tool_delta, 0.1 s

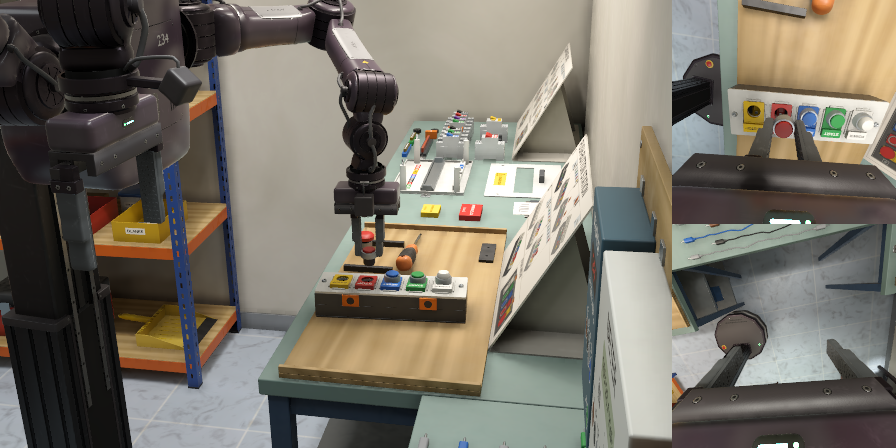R -215 284 751, 0 100 0, -33 0 -94, 110. L 35 588 1422, 1 100 0, 98 -1 -18, 27. Base. Camera 711, -1 35 94, 100 4 0

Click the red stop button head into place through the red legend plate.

R500500500 L497494513500500500473 B500500500
